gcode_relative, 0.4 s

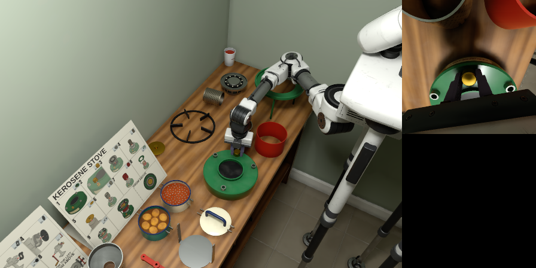R 558 110 870, 0 0 -100, -96 -30 0, 29. Base. Camera 179 1006 2042, 36 -57 -74, -85 -53 -1

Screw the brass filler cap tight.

G91 G1 X0.0 Y0.0 Z0.0 A0.0 B0.0 C-2.7 S0.1
